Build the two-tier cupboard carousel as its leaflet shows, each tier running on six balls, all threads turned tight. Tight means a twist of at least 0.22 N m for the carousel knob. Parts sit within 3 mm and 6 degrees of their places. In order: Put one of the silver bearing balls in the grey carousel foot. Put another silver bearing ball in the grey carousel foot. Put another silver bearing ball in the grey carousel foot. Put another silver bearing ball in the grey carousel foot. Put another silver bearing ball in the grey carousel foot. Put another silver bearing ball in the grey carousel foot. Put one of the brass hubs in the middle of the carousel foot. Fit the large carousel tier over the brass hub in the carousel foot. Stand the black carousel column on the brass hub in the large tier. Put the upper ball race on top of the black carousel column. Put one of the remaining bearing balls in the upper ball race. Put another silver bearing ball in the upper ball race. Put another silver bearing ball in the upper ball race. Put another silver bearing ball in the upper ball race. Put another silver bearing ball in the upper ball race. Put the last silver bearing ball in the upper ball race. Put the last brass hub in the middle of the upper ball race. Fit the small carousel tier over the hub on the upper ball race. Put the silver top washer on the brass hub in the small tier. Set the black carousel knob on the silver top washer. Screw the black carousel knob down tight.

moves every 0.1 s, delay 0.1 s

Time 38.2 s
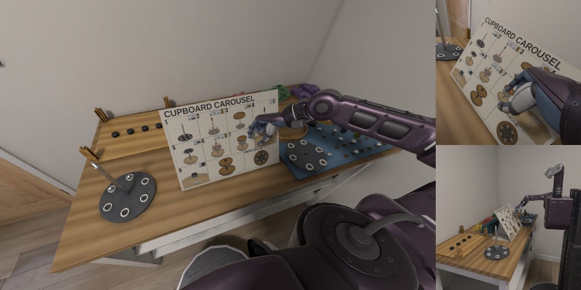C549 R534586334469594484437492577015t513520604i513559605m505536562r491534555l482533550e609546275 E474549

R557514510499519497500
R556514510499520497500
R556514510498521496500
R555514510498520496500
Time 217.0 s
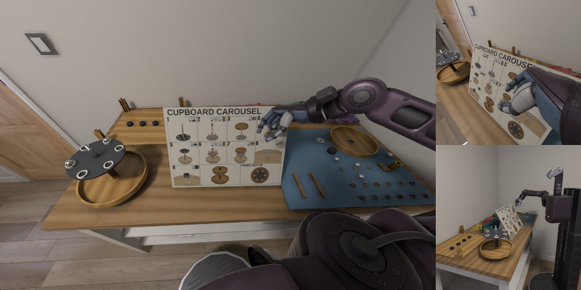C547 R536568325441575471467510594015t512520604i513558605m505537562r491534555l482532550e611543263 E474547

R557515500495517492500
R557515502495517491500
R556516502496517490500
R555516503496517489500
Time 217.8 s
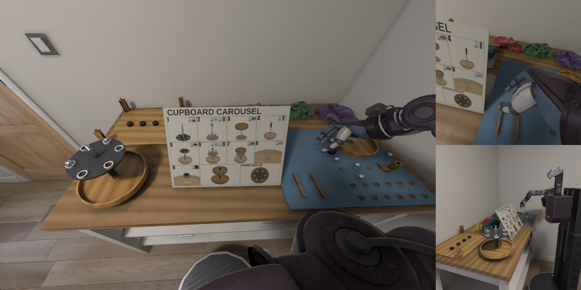C547 R585582326452587489521524595015t512520604i513558605m505537562r491534555l482532550e609535241 E474547

R548519503497517488500
R547520503497517487500
R547523502498517487500
R546524502498516486500
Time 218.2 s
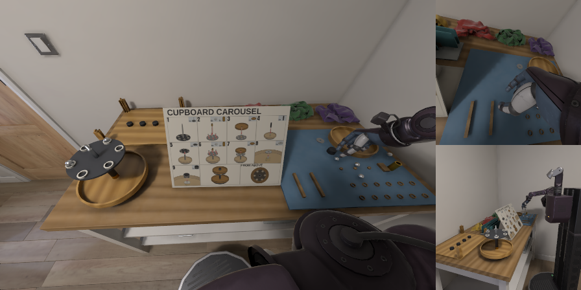C547 R605590327465593495546522586015t512520604i513558605m505537562r491534555l482532550e608531243 E474547

R545525501498516486500
R544526500498516486500
R543528500499516486500e503506517
R542529499500516486500
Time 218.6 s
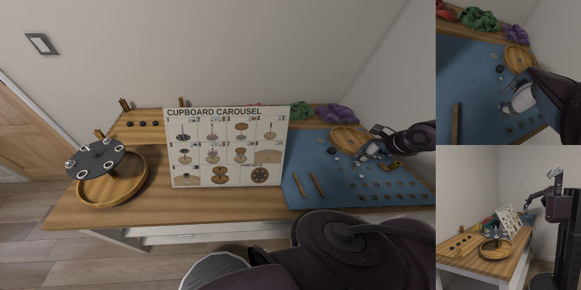C547 R622599327479598498565516575015t512520604i513558605m505537562r491534555l482532550e608529247 E474547

R537528499500514488500
R532526499500512489500
R522523501500508491500
R513519501500506494500
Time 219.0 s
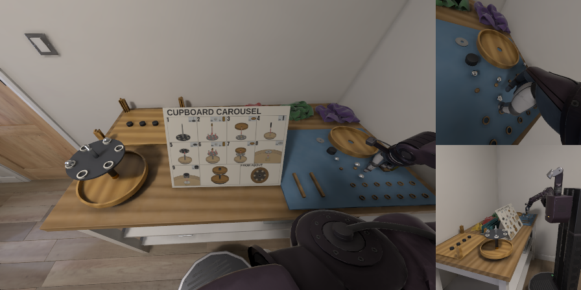C547 R639610326495600500580504560015t512520604i513558605m505537562r491534555l482532550e610533253 E474547

R505513502
R501507501
R498503501500500499500
hold
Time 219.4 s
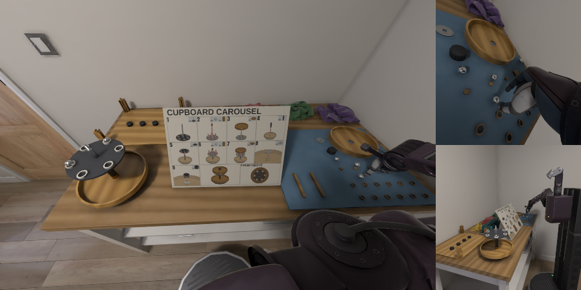C547 R643616326500600500583500556015t512520604i513558605m505537562r491534555l482532550e610536256 E474547

hold
hold
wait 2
R498499502
hold
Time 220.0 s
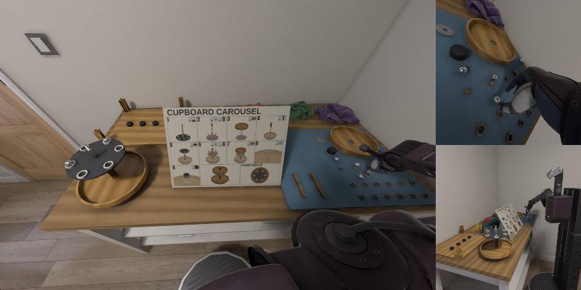C547 R643616326500600500583500556015t512520604i513558605m505537562r491534555l482532550e610537256 E474547

R498499501
hold
hold
R498508500
R499516500
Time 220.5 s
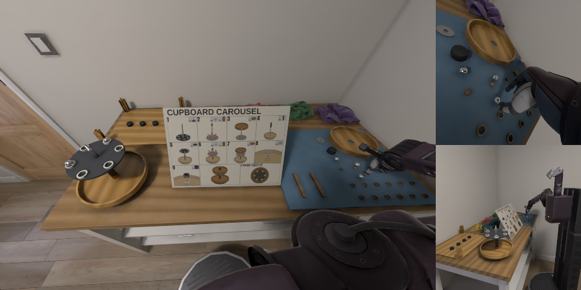C547 R643616326500600500583500556015t512520604i513558605m505537562r491534555l482532550e610537256 E474547

R499520500
R499517500t500504500i500495500
R498511500
R498506500t500504500i500495500
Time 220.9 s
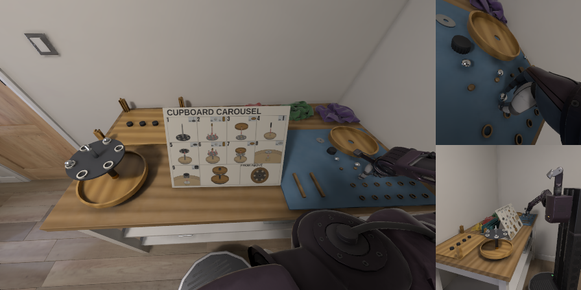C547 R643624326500600500583500556011t512523604i513555606m505537562r491534555l482532550e611540259 E474547

Rt500504500i500494500
R499501500i500494500
Rt500501500i500497499
Rt501506498i501493497m500500499r500500499
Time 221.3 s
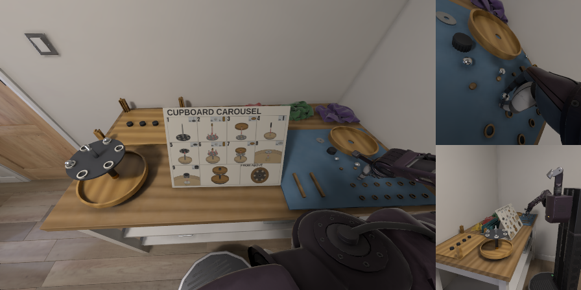C547 R643625326500600500583500556009t512524605i513552606m505537562r491534555l482532550e611541260 E474547

Rt501511497i502490496m500500497r500500498l501500498
hold
Rt501511497r500500498
R497493501500499501500m500500497r500500498l501500498
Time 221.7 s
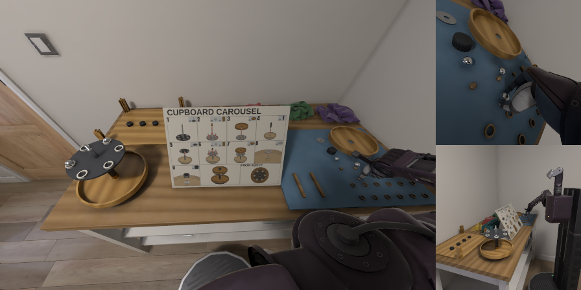C547 R643625326500600500583500556008t512524604i513551605m505537560r491534553l482532548e611541260 E474547

R493482502500498502500r500500498
R484472504500496504500r500500498l501500498
R472466508499493507500m500500497r500500498l500500498e498486490
R461464511499490511500
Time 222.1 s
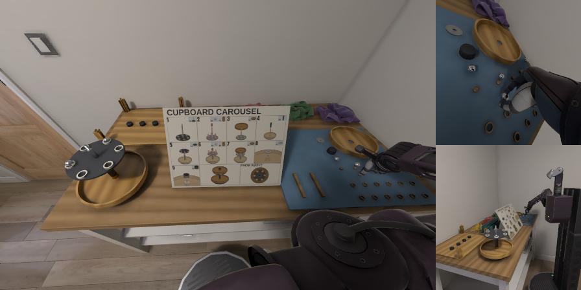C547 R639617327496600500581503559007t512525604i513551605m505537557r492534551l483532546e610537257 E474547

R454465512499487513500r500500498l500501498
R450467510500486514500m500500498r500501498
R448469508500486515500
R448471504501486516500
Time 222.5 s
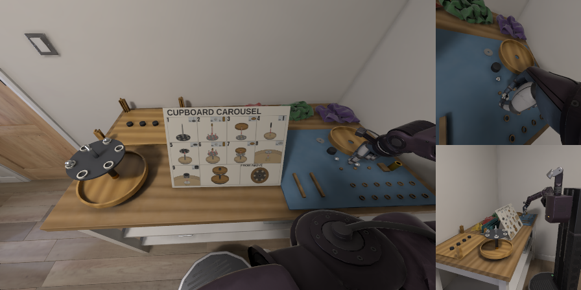C547 R621604331480598497568516572007t512525604i513552605m505537554r492534549l482533544e609532253 E474547

R447473501501485516500
R448475497502485516500m500501499r500501499l500501499
R447476493503485516500
R447478489504485516500e502514484
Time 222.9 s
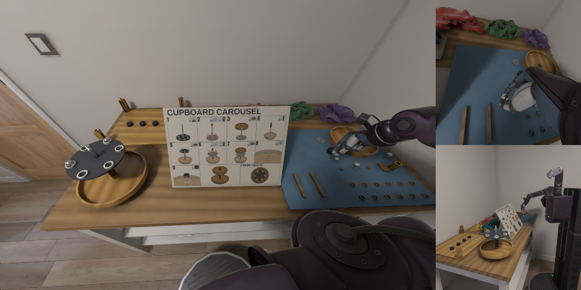C547 R597592330458591492545528585008t512525604i513552605m505538553r492535548l482534543e609532247 E474547

R447480487504485515500
R447481486504484514500
R447482486504484513500
R448482488504484513500
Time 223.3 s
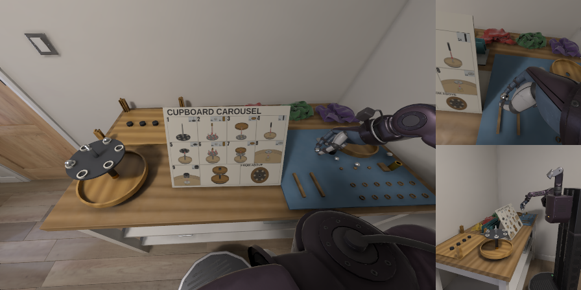C547 R576584325444582487520528594008t512525604i513552605m505538553r492535548l482534543e610536242 E474547

R448482490504483512500
R448482493505482512500
R448483497505482511500
R447482501504482510500
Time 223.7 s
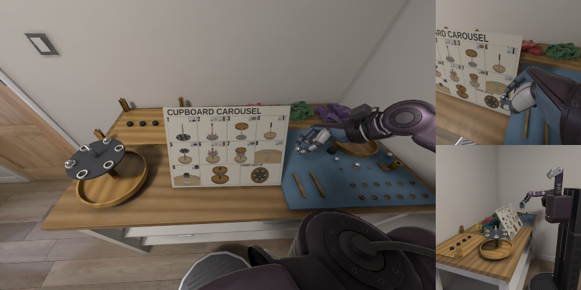C547 R559577321437575479497524597008t512525604i513552605m505538553r492535548l482534543e611540244 E474547

R446481504503481510500
R444481506503482509500
R442482507504483509500
R441484506503484507500
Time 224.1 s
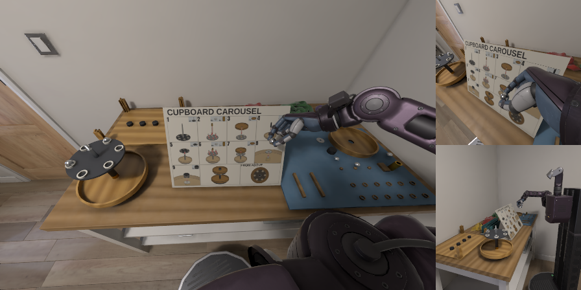C547 R537570322435568467470517594008t512525604i513552605m505538553r492535548l482534543e611544258 E474547

R439485506503485506500
R438487505503487505500
R438489503503489504500
R438491501502491502500
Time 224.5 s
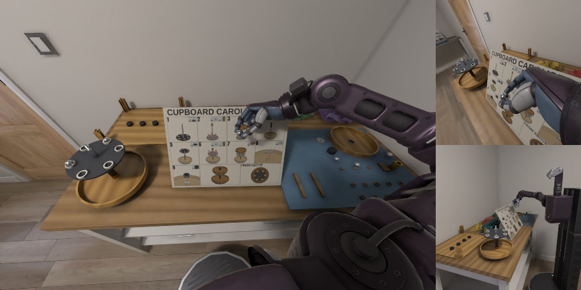C547 R513564324438565456450511586008t512525604i513552605m505538553r492535548l482534543e607547281 E474547

R438493500502493501500
R438495498503494500500
R438496496503496500500e455503549
R439498494503498499500e451498544
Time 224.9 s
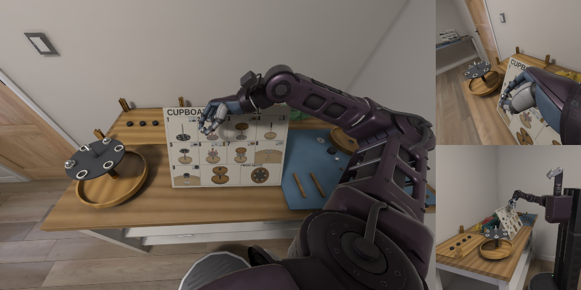C547 R489561323443566452441508581008t512525604i513552605m505538553r492535548l482534543e592552305 E474547

R439500492503499498500t502511497r500501499l500501500e448497539
R439502491504500497500e444497535
R440502490504502497500
R439504489504503497500
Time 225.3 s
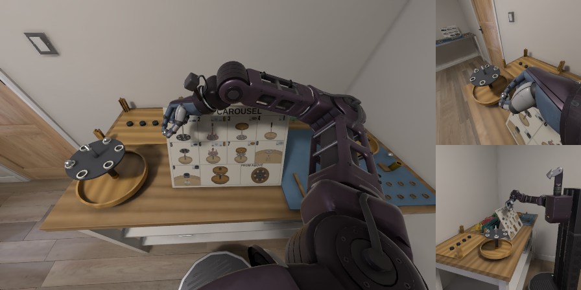C547 R465561320446570453440506580008t513525604i513552605m505538553r492536547l482535543e571551321 E474547

R440506488504503496500
R440508488504504496500
R441509487505504496500
R443511487505505497500
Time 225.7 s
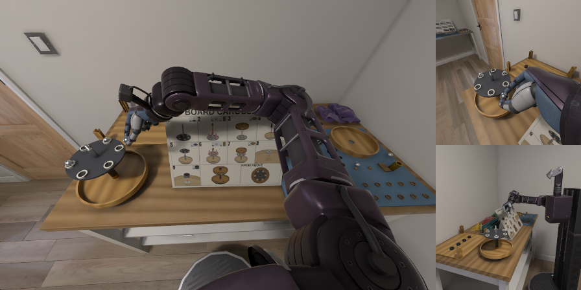C547 R441564316448575459443506582008t513525604i513552605m505538553r492536547l482535543e544549329 E474547

R445513487505505497500e439495496
R449515488505505497500
R454517489505504497500
R460519490504504498500
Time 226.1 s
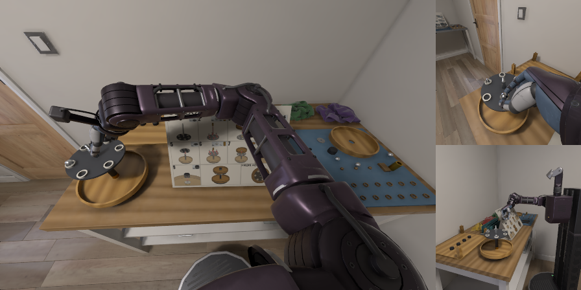C547 R420569311449579466448503585008t513525604i513552605m505538553r492536547l482535543e520548329 E474547

R466520492503504498500
R472521493503504498500
R479523495503503499500
R486522496502502499500e487509494
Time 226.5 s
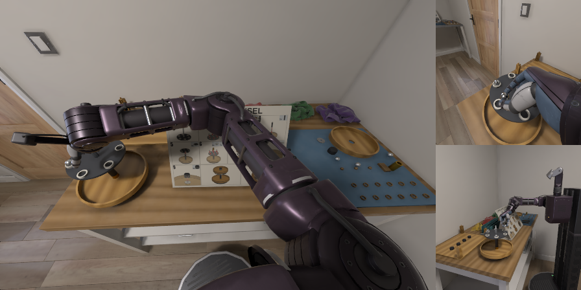C547 R407577308451582471451501587008t513525604i513552605m505538553r492536547l482535543e505551324 E474547

R492520498e492507496
R496517499501501500500t501506499i501495499
R499514499t499500500i500499500
R500508499t500498500i500502500
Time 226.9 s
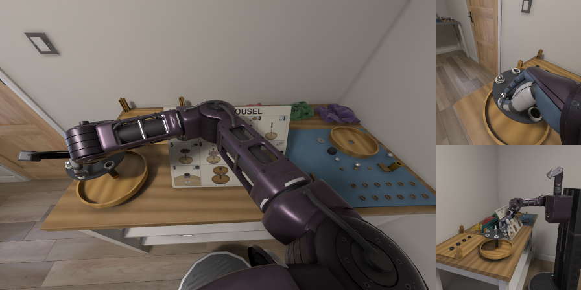C547 R404586307450583473453500588008t513525604i514552605m505538553r492536547l482535543e500555322 E474547

R500503499t500496500i500504500
hold
Ri500504500m500500501r500500501l500500501
Rm500499504r500500503l500499501
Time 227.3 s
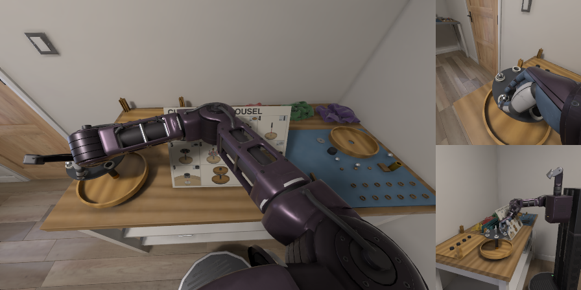C547 R403587307450583473453500588014t513521604i514556605m505538553r492536547l482535543e500556322 E474547

R500500499i499502500m500498506r500498505l500498504
Rm500499506r500499503l500499503
R501500498m500499505r500498505l501499505
R501500497m500500502
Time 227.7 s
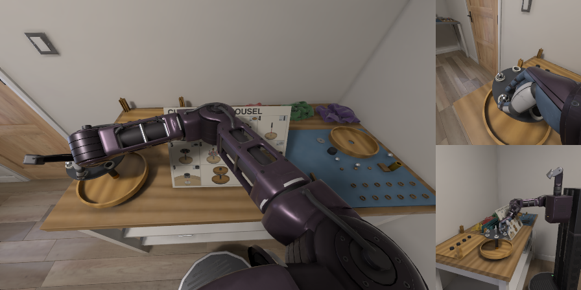C547 R403587307450583473453500588015t513521604i513558605m505537559r492535551l482534546e500556322 E474547

Rm500500502l501499503
Rm500500502r500500502
Rl500500501
hold
R501499499
R504491500
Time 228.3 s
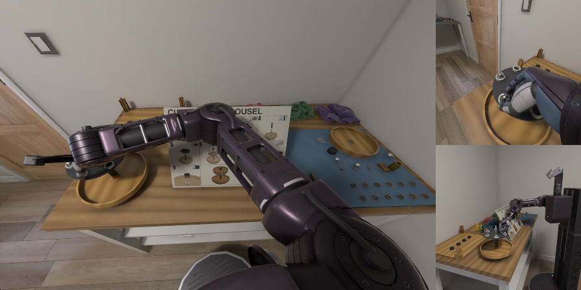C547 R404587307450583473453500588015t513520604i513558605m505536562r492534555l482533550e500556322 E474547

R508481501499500500500
R521474505497498500500
R536472510495497500500
R547474513493496500500
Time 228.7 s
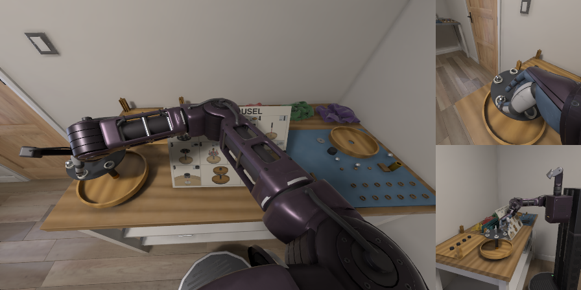C547 R408581308451582472452501588015t513520604i513558605m505536562r492534555l482533550e504553324 E474547

R553477514493496500500
R555481514493496500500
R555483514493497500500
R556485513493497500500
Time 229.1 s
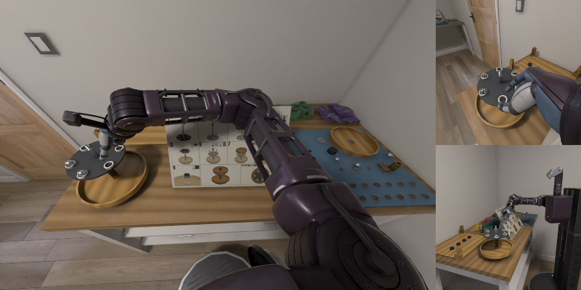C547 R427572313452579462448509585015t513520604i513558605m505536562r492534555l482533550e524551329 E474547

R556486513494498500500
R557488513494499500500
R558489512494500500500
R558490511495501500500
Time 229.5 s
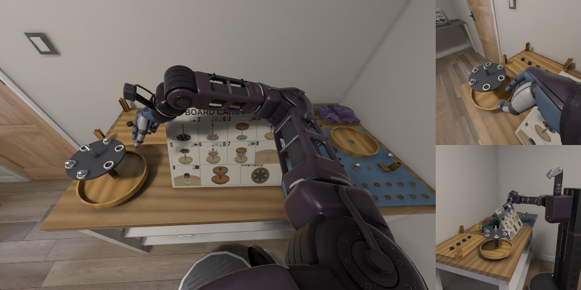C547 R450566319452575454446516583015t513520604i513558605m505536562r492534555l482533550e548551329 E474547

R558491510496502500500
R558493509496504500500
R559495508496505500500
R560496507497507500500
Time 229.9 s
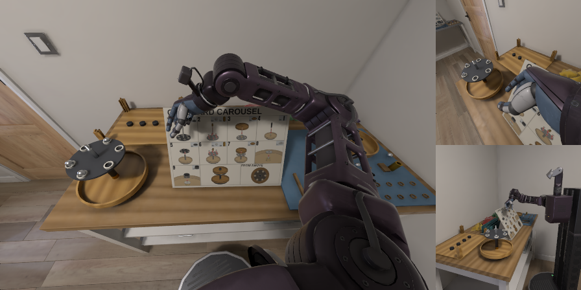C547 R473563323450572452449520583015t513520604i513558605m505536562r492534555l482533550e570552321 E474547

R560497506498509499500
R560499505498511498500
R560501504499512497500
R559503502499513497500
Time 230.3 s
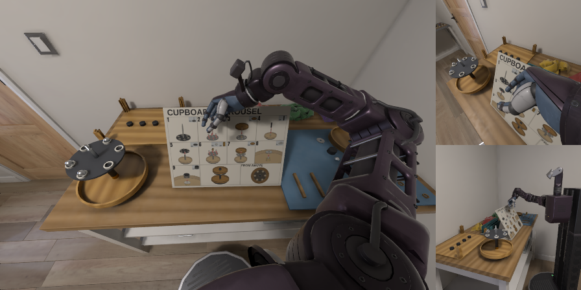C547 R497562327444570456460523588015t513520604i513558605m505536562r492534555l482533550e591551306 E474547

R559504501499515496500e536493444
R559506500499516496500e529497445
R558507500499517495500
R558509499499517495500
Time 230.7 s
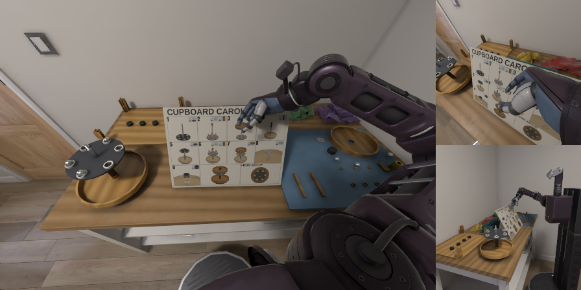C547 R521563328439572467479526594015t513520604i513558605m505536562r492534555l482533550e605548284 E474547

R557510498499518494500
R557511498500518494500
R557512498500518493500e505501455
R557513498499518493500
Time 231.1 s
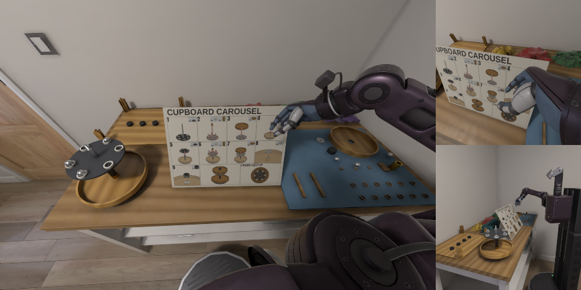C547 R547568328438577484508527596015t513520604i513558605m505536562r492534555l482533550e612548258 E474547

R556514498498518493500
R556515498498519493500
R555516498499519492500
R554517499498519492500e497497479
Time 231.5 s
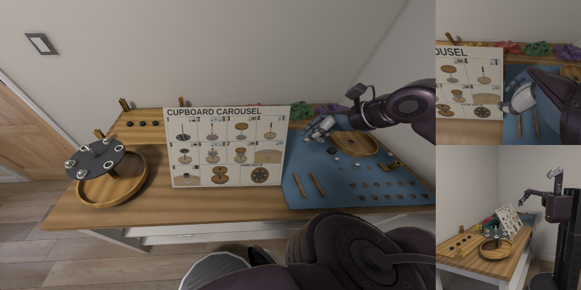C547 R568573328442581496531527591015t513520604i513558605m505536562r492534555l482533550e612547247 E474547

R554518501497519491500e498498485
R552518502497518491500
R550519503496518491500
R548520504496518491500
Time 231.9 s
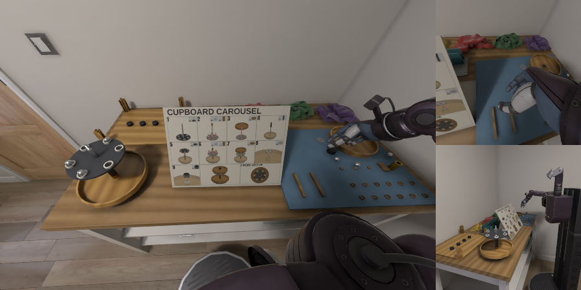C547 R590580328451587507556525579015t513520604i513558605m505536562r492534555l482533550e611546240 E474547

R546521505495518491500
R544522506494518491500e502498513
R542522508494518491500
R540522510494518490500
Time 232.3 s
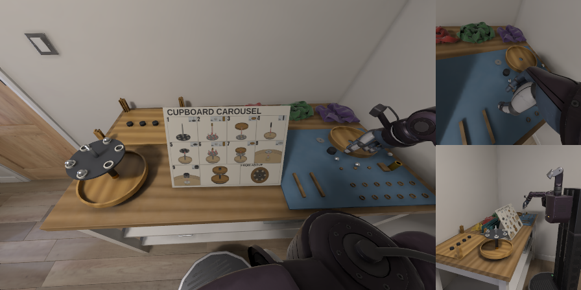C547 R612590330465593511578522558015t513520604i513558605m505536562r492534555l482533550e611544243 E474547

R539523511494518490500
R537523511493517490500
R535524512493517490500
R534525513493517489500
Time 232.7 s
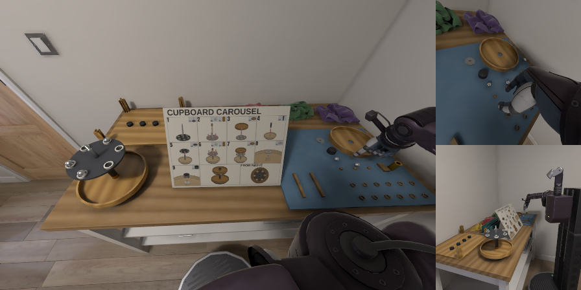C547 R629599333480598509592516536015t513520604i513558605m505536562r492534555l482533550e611543255 E474547

R533525513493517489500
R530525513494516490500
R527524513495515491500
R519521511496511493500
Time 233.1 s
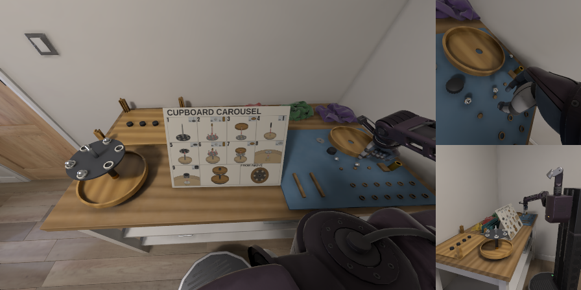C547 R642608337493600504599507515015t513520604i513558605m505536562r492534555l482533550e610545266 E474547

R512518508497508495500
R504512505
R500507502
hold
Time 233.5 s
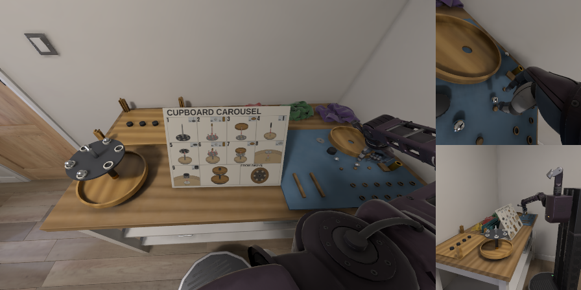C547 R649616340499600500600501503015t513520604i513558605m505536562r492534555l482533550e608548276 E474547

hold
hold
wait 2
R497499501
hold
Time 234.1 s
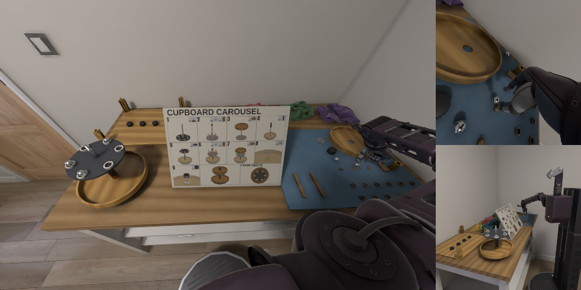C547 R649617340500600500600500504015t513520604i513558605m505536562r492534555l482533550e608548277 E474547

R498499501
hold
hold
R498500500
R498507500
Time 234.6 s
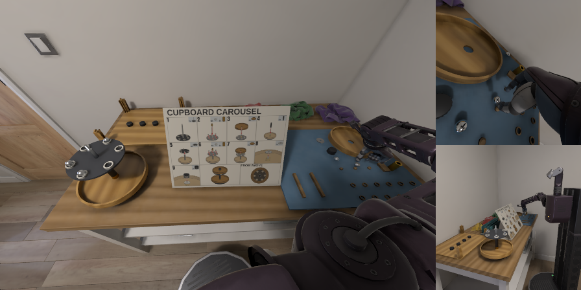C547 R648617340500600500600500504015t513520604i513558605m505536562r492534555l482533550e608548277 E474547

R498515500500500499500
R499518500
R499516499t500505500i500494500
R499511499
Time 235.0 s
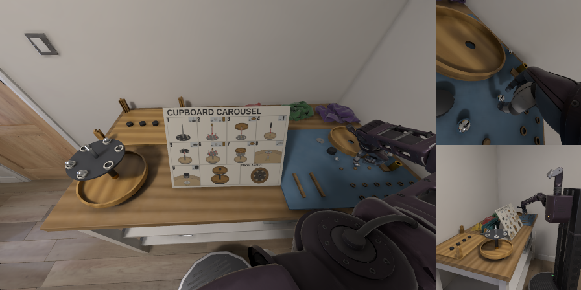C547 R648621340500600500600500504015t513520604i513558605m505536562r492534555l482533550e607549279 E474547

R499506499t500505500i500494500
R499502500t500504500i501494500
Rt500502499i501496499
Rt500507498i501492497m500500499r500500499l500500499
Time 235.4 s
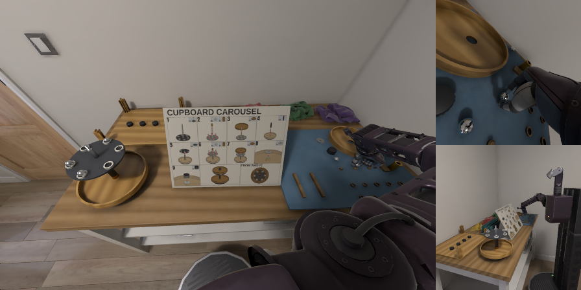C547 R648625340500600500600500503008t513524605i513553606m505536562r492534555l482533550e607550280 E474547

Rt501511497i502489496m500500497r500500497l500500498
Ri501490497
Rm500500497l501500498
Rt501511497m500500497r500500498l501500498
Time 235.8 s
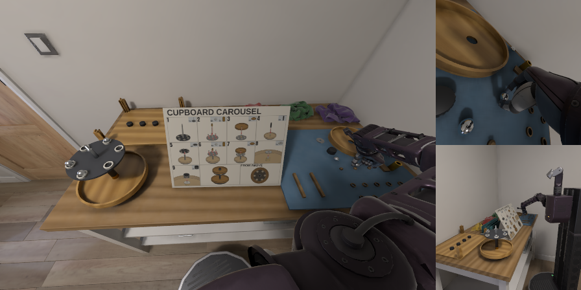C547 R648625340500600500600500504007t513525604i513552605m505536560r492534553l482533548e607550280 E474547

R497494499500499500500r500500498
R494483498501497501500
R485473496501493503500m500500497r500500498l500500498e507492476
R475466493502488505500e509492466
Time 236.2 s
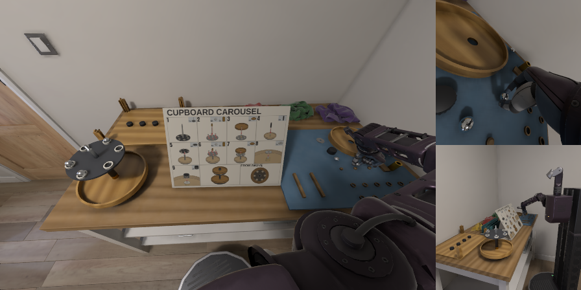C547 R647622340500600500600500505007t513525604i513552605m506536557r492534551l483533547e607549278 E474547

R467465491502484506500e508490463
R463466491503482507500m500500498r499500498l500500498
R461469491503481508500
R460470492503481508500
